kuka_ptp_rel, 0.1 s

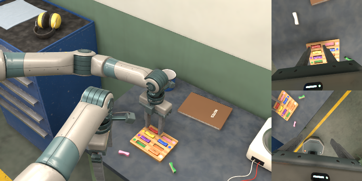R joints 104 15 -92 91 -77 91 -105, 603 -2 1071, 0 0 -100, 0 -100 0, 128. L joints 72 32 -63 67 69 -99 86, 744 308 890, 0 0 -100, 83 -55 0, 55. Torso joints 703. Camera 768 -564 1889, -8 74 -67, 99 10 -1

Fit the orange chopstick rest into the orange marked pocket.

L: PTP_REL {A1 0.43, A2 -1.62, A3 -0.38, A4 -0.18, A5 -0.03, A6 -0.23, A7 1.48}
